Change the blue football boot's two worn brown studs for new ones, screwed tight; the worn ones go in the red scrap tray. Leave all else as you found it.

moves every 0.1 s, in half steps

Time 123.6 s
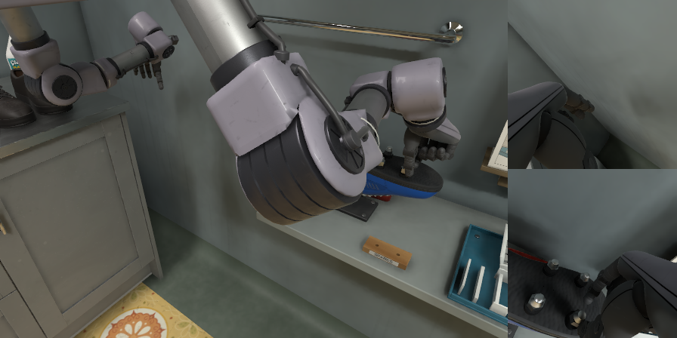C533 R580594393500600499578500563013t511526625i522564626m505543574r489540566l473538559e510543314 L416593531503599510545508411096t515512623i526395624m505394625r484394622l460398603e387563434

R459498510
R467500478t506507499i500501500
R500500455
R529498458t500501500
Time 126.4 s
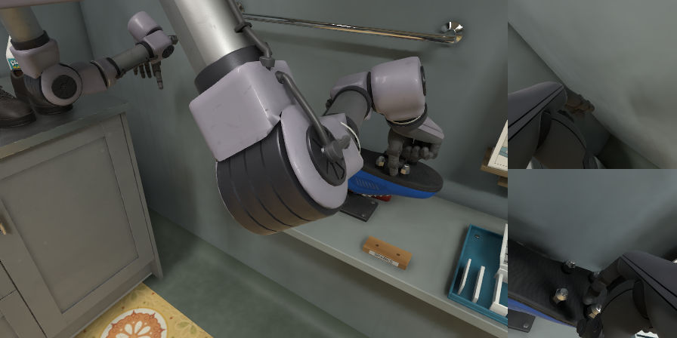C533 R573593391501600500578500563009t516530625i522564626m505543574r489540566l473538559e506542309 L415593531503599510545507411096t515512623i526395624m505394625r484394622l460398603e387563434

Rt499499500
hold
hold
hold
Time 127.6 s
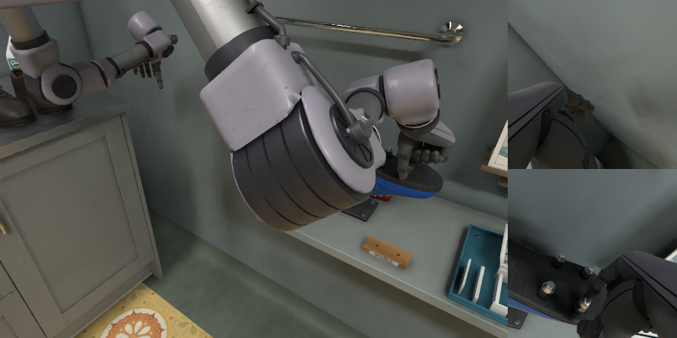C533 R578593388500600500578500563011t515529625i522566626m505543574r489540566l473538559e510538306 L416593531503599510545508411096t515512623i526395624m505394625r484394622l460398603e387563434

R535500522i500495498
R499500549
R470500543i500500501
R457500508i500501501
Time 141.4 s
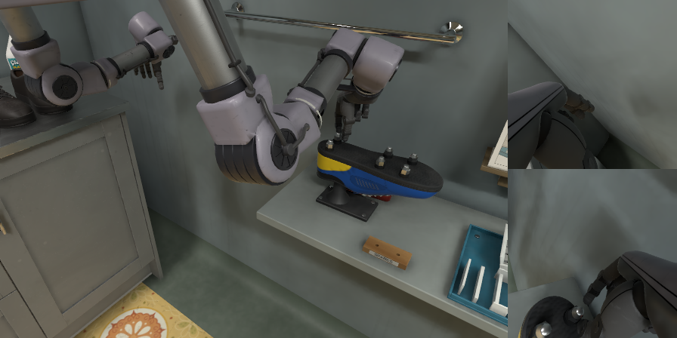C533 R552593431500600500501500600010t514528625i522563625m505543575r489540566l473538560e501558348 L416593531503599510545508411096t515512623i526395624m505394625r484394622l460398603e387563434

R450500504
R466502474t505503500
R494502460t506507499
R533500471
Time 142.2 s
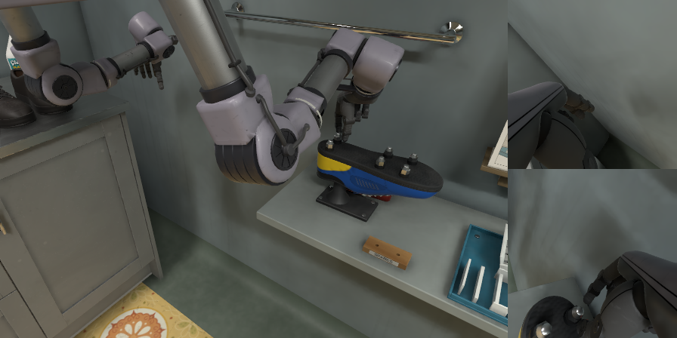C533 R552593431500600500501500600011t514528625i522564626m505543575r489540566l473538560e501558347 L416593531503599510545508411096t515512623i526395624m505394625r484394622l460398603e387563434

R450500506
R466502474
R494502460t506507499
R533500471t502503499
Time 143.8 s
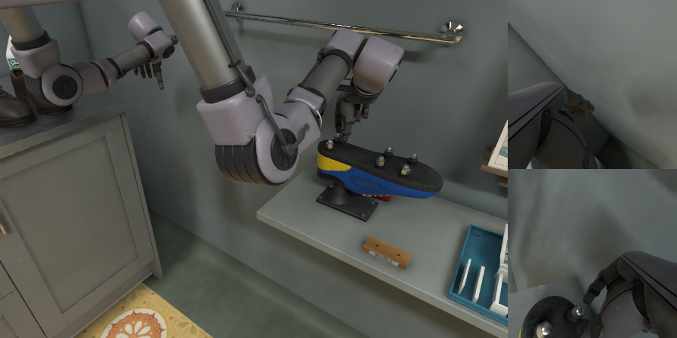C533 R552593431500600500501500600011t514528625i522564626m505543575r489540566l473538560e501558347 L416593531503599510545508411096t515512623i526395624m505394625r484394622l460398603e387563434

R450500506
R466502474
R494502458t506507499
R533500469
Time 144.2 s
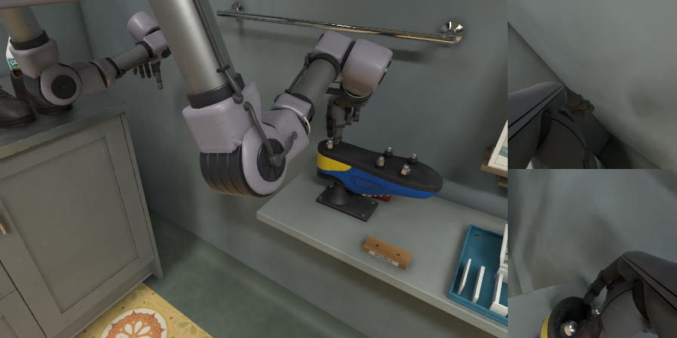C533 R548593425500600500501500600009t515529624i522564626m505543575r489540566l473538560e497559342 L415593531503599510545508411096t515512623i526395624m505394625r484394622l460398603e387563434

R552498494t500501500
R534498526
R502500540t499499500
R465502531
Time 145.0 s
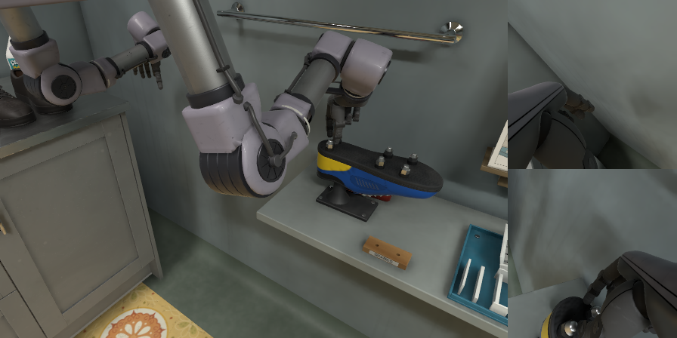C533 R548593425500600500501500600010t515529624i522564626m505543575r489540566l473538560e497559342 L415593531503599510545507411096t515512623i526395624m505394625r484394622l460398603e387563434

Rt500501500
hold
hold
R529500501
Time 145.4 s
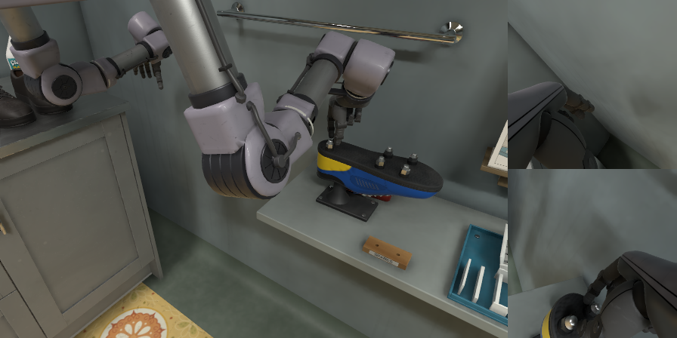C533 R548593425500600500501500600009t515529624i522564626m505543575r489540566l473538560e498558340 L415593531503599510545508411096t515512623i526395624m505394625r484394622l460398603e387563434

R548500507
R536498526
R501498538
R463500532
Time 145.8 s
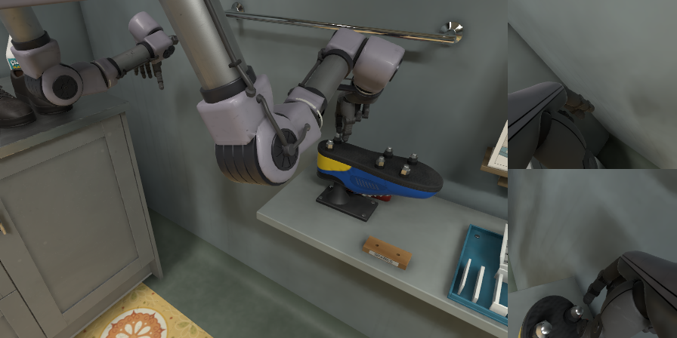C533 R552593430500600500501500600011t514528625i522564626m505543575r489540566l473538560e501558347 L416593531503599510545508411096t515512623i526395624m505394625r484394622l460398603e387563433

R448502506
R466502474
R494504458t506507499
R533500469
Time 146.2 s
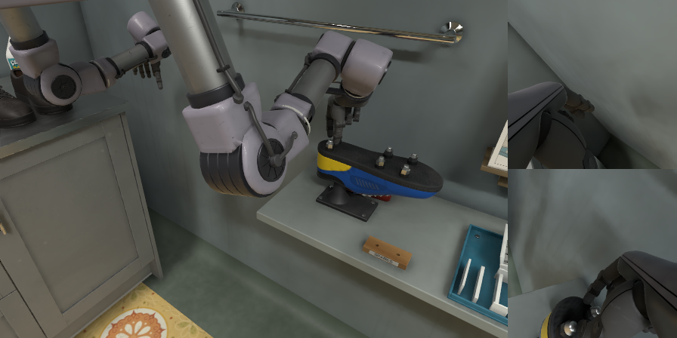C533 R548593425500600500501500600009t515529624i522564626m505543575r489540566l473538560e497559342 L415593531503599510545508411096t515512623i526395624m505394625r484394622l460398603e387563434

R552498494t500501500
R536498526t499499500
R502500540t499499500
R463500532
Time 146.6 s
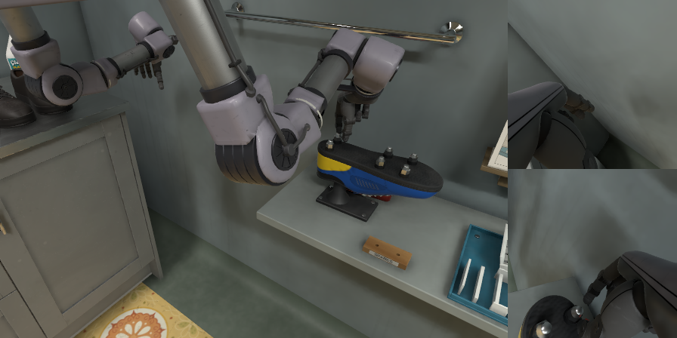C533 R552593430500600500501500600011t514528624i522564626m505543575r489540566l473538560e501558347 L416593531503599510545508411096t515512623i526395624m505394625r484394622l460398603e387563434

R448500506
R466502474
R496504460t506507500
R535500471t502503500
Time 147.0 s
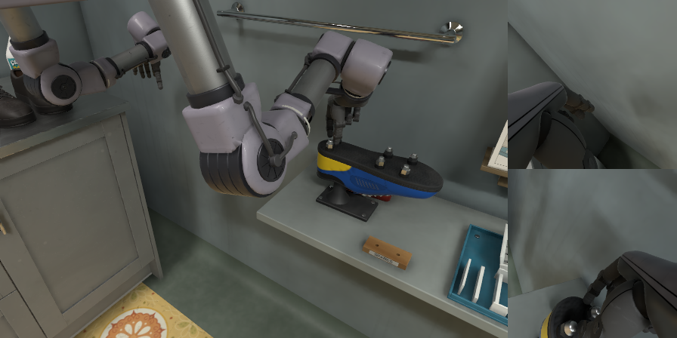C533 R548593425500600500501500600010t515529625i522564626m505543575r489540566l473538560e497559342 L415593531503599510545508411096t515512623i526395624m505394625r484394622l460398603e387563434

R552498494
R534498526
R500500541t499500500
R463500532
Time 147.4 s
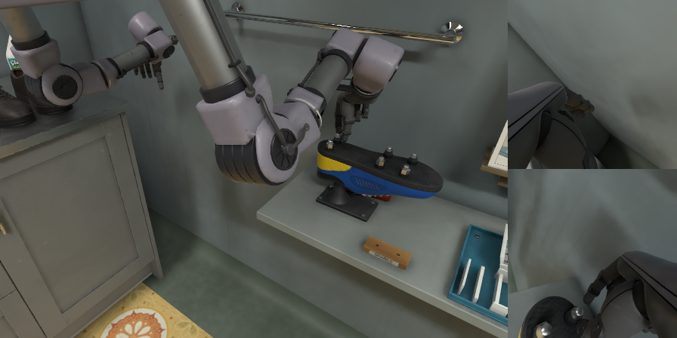C533 R552593431500600500501500600011t514528625i522564626m505543575r489540566l473538560e501558348 L416593531503599510545508411096t515512623i526395624m505394625r484394622l460398603e387563434

R450500504
R466502474
R494504460t507507499
R533500471t503503499
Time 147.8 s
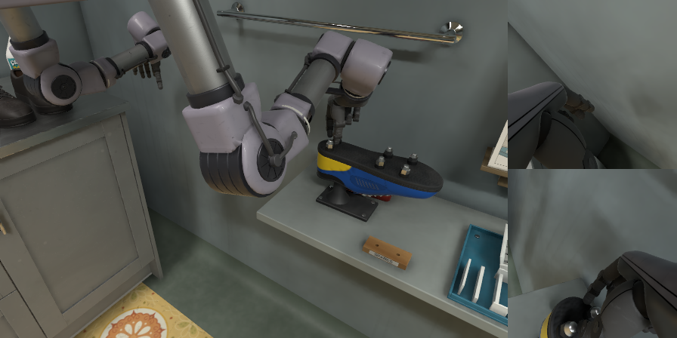C533 R548593425500600500501500600009t516529624i522564626m505543575r489540566l473538560e497559342 L415593531503599510545508411096t515512623i526395624m505394625r484394622l460398603e387563434

R552498494t501500500
R536498526t499499500
R502498540
R463500532
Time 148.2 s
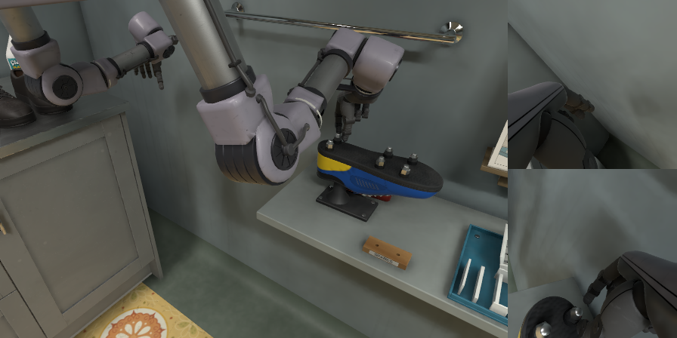C533 R552593431500600500501500600011t514528624i522564626m505543575r489540566l473538560e501558348 L416593531503599510545508411096t515512623i526395624m505394625r484394622l460398603e387563434

R450502504
R466502474
R494504458t506506500
R533502469
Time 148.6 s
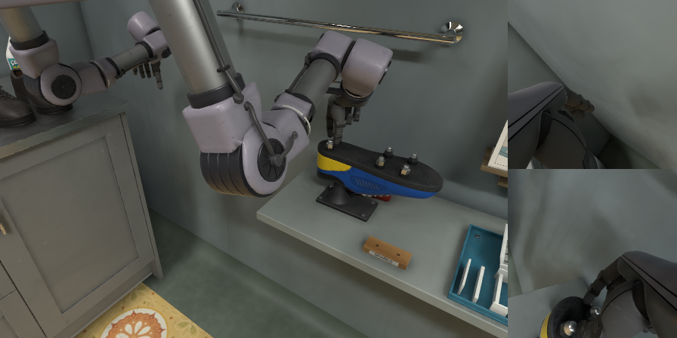C533 R548593425500600500501500600010t515529625i522564626m505543575r489540566l473538560e497559342 L415593531503599510545508411096t515512623i526395624m505394625r484394622l460398603e387563434

R552500494t500501500
R536498526
R502498540
R463500532
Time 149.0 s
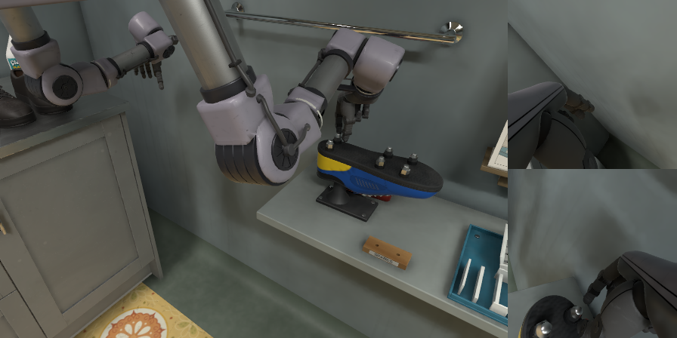C533 R552593430500600500501500600010t514528625i522564626m505543575r489540566l473538560e501558347 L416593531503599510545508411096t515512623i526395624m505394625r484394622l460398603e387563434

R448502506
R466502474t505503500
R492506457
R531502470
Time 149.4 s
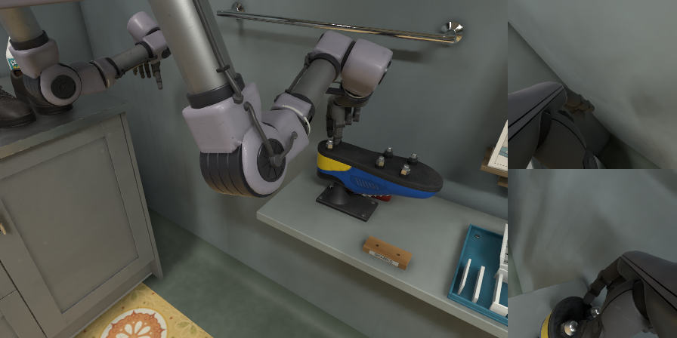C533 R548593425500600500501500600010t515529625i522564626m505543575r489540566l473538560e497559342 L415593531503599510545508411096t515512623i526395624m505394625r484394622l460398603e387563434

R552498496
R536498526
R506498540500500500500
R463500530500492500500
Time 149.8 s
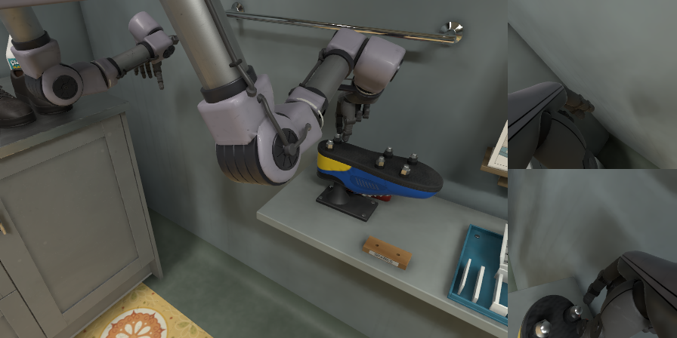C533 R552593430500600500500500600010t514528625i522564626m505543575r489540566l473538560e501558347 L416593531503599510545508411096t515512623i526395624m505394625r484394622l460398603e387563434

R446502506500482500500
R465502486500466502500
R490506480500454502500t508506499
R516502489500450500500
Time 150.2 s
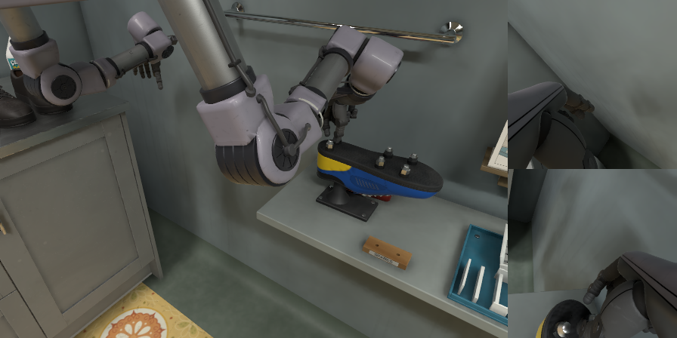C533 R547593428500600500473500596009t516529624i522564626m505543575r489540566l473538560e502557346 L415593531503599510545508411096t515512623i526395624m505394625r484394622l460398603e387563434

R524496499500452500500t500501500
R513496504500470502500t499499500
R502500502
hold
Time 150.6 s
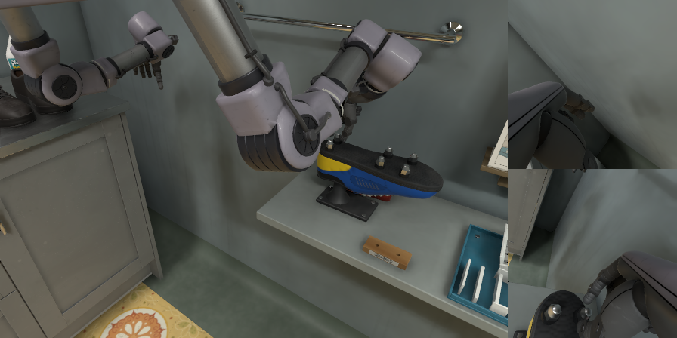C533 R550593428500600500456500590009t515529624i522564626m505543575r489540566l473538560e509555350 L415593531503599510545508411096t515512623i526395624m505394625r484394622l460398603e387563434

hold
R500502500t500501500i500498500
R500506500498500498500t500504500i500495500
R500506500i500495500
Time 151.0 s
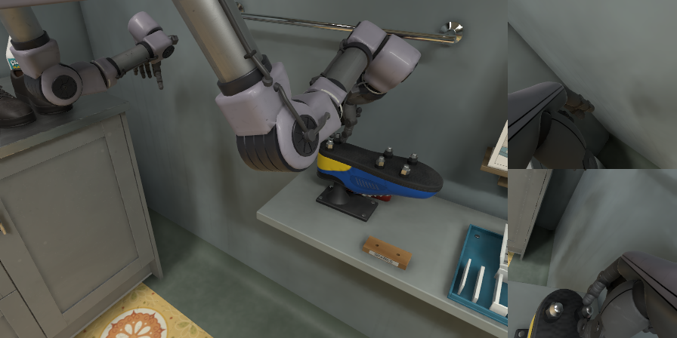C533 R550594428500600499456501590006t515531624i522561626m505543575r489540566l473538560e508555350 L415593531503599510545508411096t515512623i526395624m505394625r484394622l460398603e387563434

Rt500504500i500494500
Rt500499500i500494500
Rt500505499i499493498m500500499l500500499
R500500500500504500500t502517495i499484493m500500497r500500497l500500498
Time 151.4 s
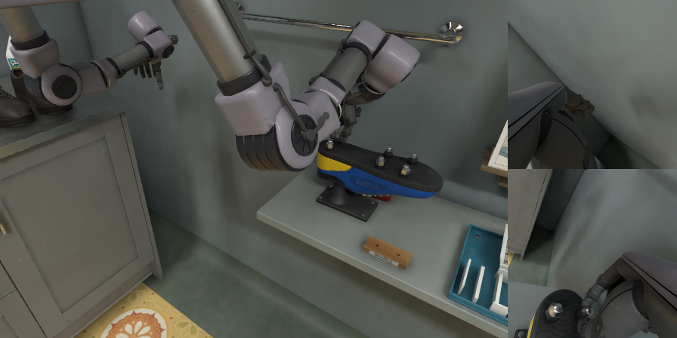C533 R550594428500600499456501590004t515531624i521557626m505543574r489540566l473538559e508555351 L415593531503599510545508411096t515512623i526395624m505394625r484394622l460398603e387563434

R502500500500508500500t502525490i498478488l500500497
R502500500500512500500m500500497r500500497
R502500500502518500500t504525490i498476488m500500497r500500497l500500498
R502498500502524500500t506527490i498473487m500500497l500500498
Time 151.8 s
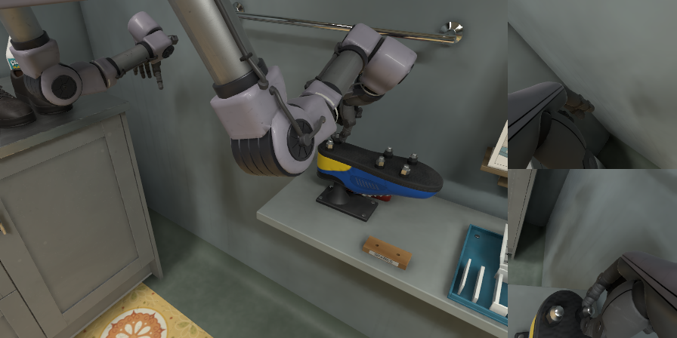C533 R550594428500600500467500594001t512534623i521557625m505543570r489540561l473538556e507556349 L415593531503599510545508411096t515512623i526395624m505394625r484394622l460398603e387563434

R502498500500528498500t507527489i498473486m500500497r500500497l500500498
R502500502500530498500m500500497r500501497l500500498
R502500500500530500500t508527489m500500497l500501498
R504498499500526500500m500500497r500501498l500501498
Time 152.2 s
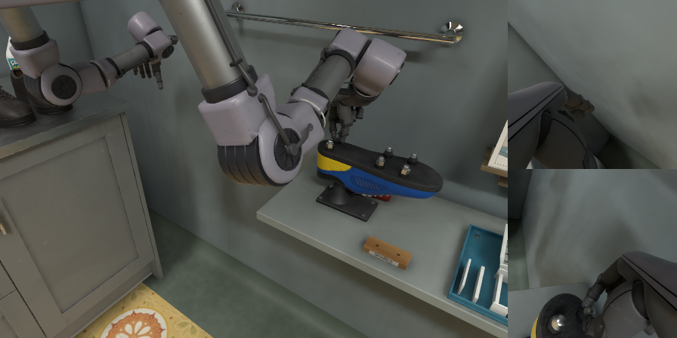C533 R550594428500600500488500599000t510534623i521556625m505543566r488541558l473538554e502557346 L415593531503599510545508411096t515512623i526395624m505394625r484394622l460398603e387563434

R504498501500520498500
R504500499500516498500t511527489m500501498r500501498l500501498
R504498499500514500500
R504498499500512500500
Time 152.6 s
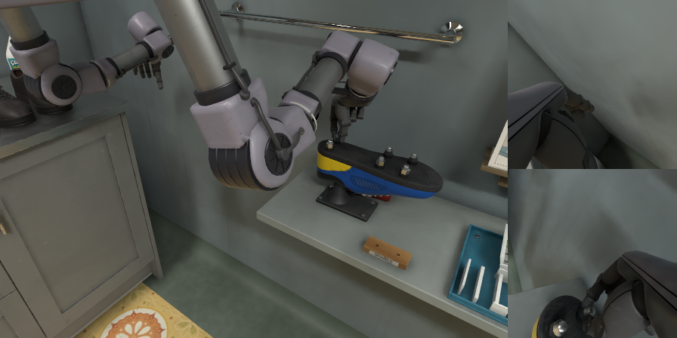C533 R550594428500600500500500600001t510534623i521556625m505544564r488542556l472539551e499558345 L415593531503599510545508411096t515512623i526395624m505394625r484394622l460398603e387563434

R504500499500510498500
R504500499500510498500
R504500499500508500500
Rt512527489m500501499r500501500l500501499
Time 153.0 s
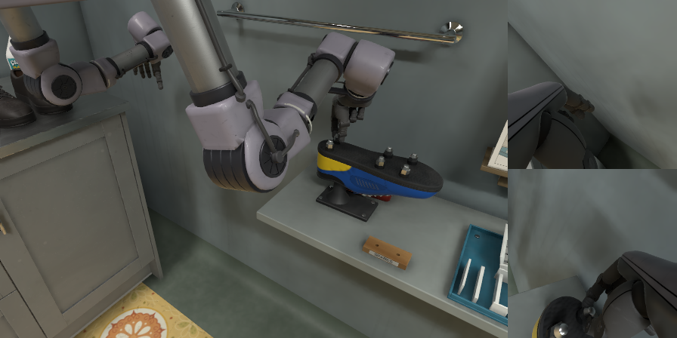C533 R550594428500600500506500600001t510534623i521556625m505544564r488542556l472539551e498559345 L415593531503599510545508411096t515512623i526395624m505394625r484394622l460398603e387563434

R504498499500504498500
hold
Rt512528488
hold
R504500499500502500500
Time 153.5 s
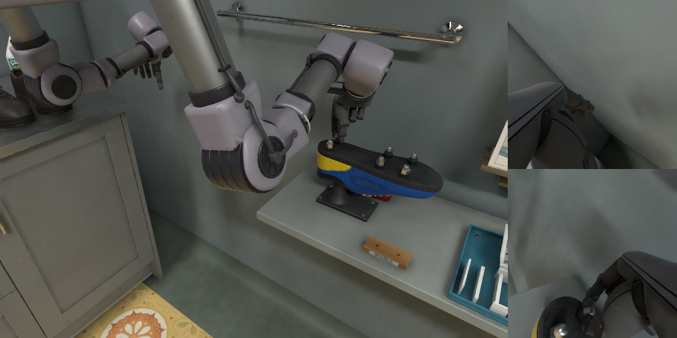C533 R550594428500600500507500600002t511534624i521556625m505545563r488543556l472540550e497559345 L415593531503599510545508411096t515512623i526395624m505394625r484394622l460398603e387563434

hold
Rt514528488i498473485
hold
hold
R502500500498494500500t507515495i499485494
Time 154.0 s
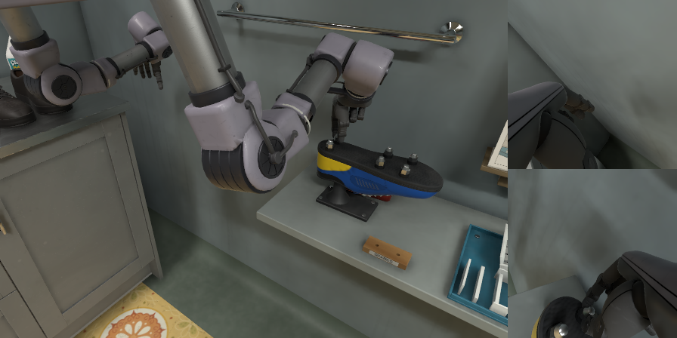C533 R550594428500600500507500600002t511534624i521556625m505545563r488543556l472540550e497559345 L415593531503599510545508411096t515512623i526395624m505394625r484394622l460398603e387563434

R502500500498488500500t499500500i500500501
R502500500500488500500i500501500
R502500500500488498500t500499500
R502500500500490500500i500500499
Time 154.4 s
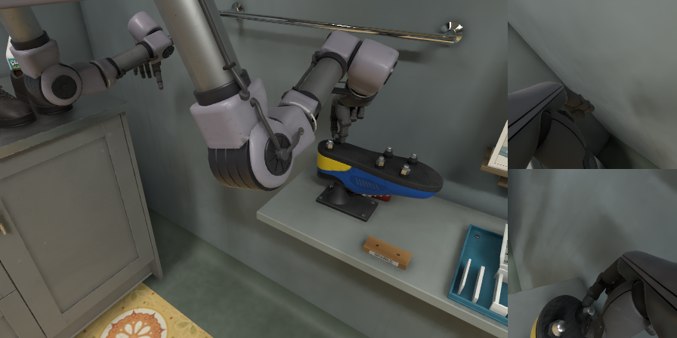C533 R550594428500600500498500600005t511532624i521559626m505545563r488543556l472540550e499558345 L415593531503599510545508411096t515512623i526395624m505394625r484394622l460398603e387563434

R502498500500494500500t501499500i500500499
R502496500t501496500i501505500m500500501
R500492500t502493500i501509500m500499505r500498504l500499504
R500486500t502491500i501512500m500499506r500497506l501498506
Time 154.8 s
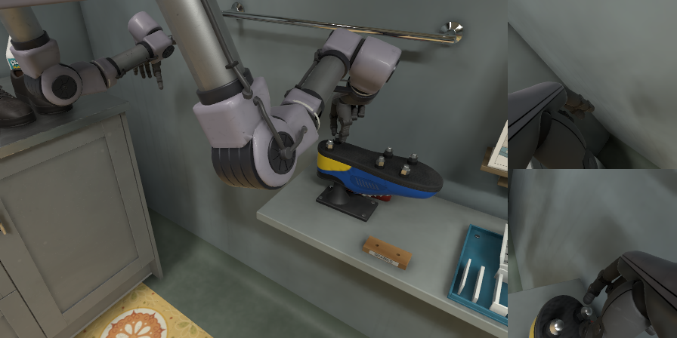C533 R550593428501600500496500600014t512527624i522566626m505544566r488542558l472539553e500558345 L415593531503599510545508411096t515512623i526395624m505394625r484394622l460398603e387563434

R500480500500498500500t502490500i501511500m500500506r500497507l501498506
R498472500503496493500t502492500i501508500m500500506r500499505l500499504
R498462498508496486500m500499505r500500504l500499503
R495464493513492473500l500500502
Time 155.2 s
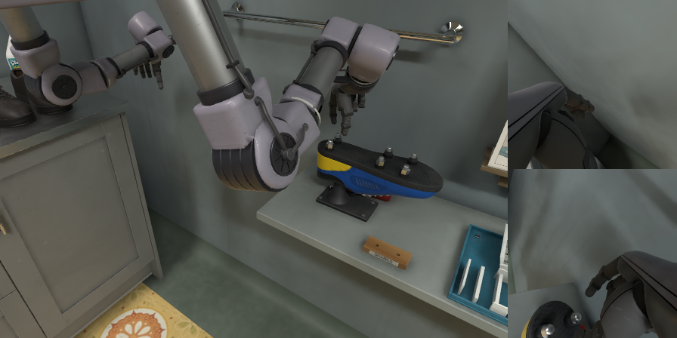C533 R550586428508600504493496600027t515518624i523576626m505544573r489540565l473537558e501558343 L415593531503599510545508411096t515512623i526395624m505394625r484394622l460398603e387563434

R492468489519490460500
R485466487523492453500m500500501
R482460483525496452500
R481454477526504466500
